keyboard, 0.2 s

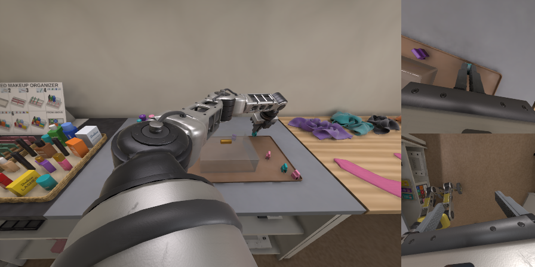R 361 50 -401, 0 100 0, 32 0 -95, 110. L 300 410 604, -7 93 37, 98 0 18, 7. Base. Head 71 36. Camera 1273, 0 58 81, 100 0 0

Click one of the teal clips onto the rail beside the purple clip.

L> a16 r38 s2 q5 x7
